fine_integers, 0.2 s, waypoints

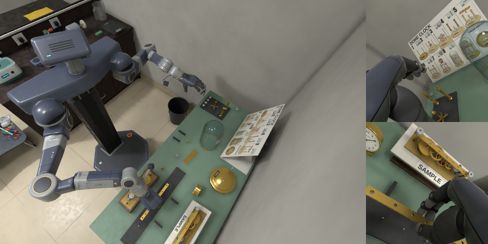R 631 -179 105, 3 1 -100, 100 -2 3, 10, tips 15 31 125, 24 56 126, 7 56 126, -10 41 59, -22 41 53. L 439 419 258, 35 20 -91, -89 -22 -39, 96, tips 15 12 123, 21 -106 124, 4 -106 125, -13 -107 122, -28 -104 102. Base. Camera 780 -259 1108, -27 46 -85, 80 59 7
63142,-17878,10530,22299,21922,348,1005,1501,3110,12490,2396,5581,12624,655,5648,12575,-1032,4127,5895,-2175,4102,5325,43859,41885,25751,-21770,16741,-2244,9600,1502,1197,12309,2110,-10566,12424,398,-10620,12530,-1254,-10691,12154,-2813,-10437,10222,0,0,0

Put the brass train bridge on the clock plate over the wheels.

58408,-17939,10976,22273,21898,455,0,1600,3974,12285,2298,5120,12477,570,5294,12465,-1056,4153,5884,-2093,4011,5376,43851,41855,25737,-21764,16745,-2237,9600,1500,1195,12310,2112,-10562,12425,398,-10616,12531,-1257,-10691,12153,-2815,-10435,10223,-11,15,1
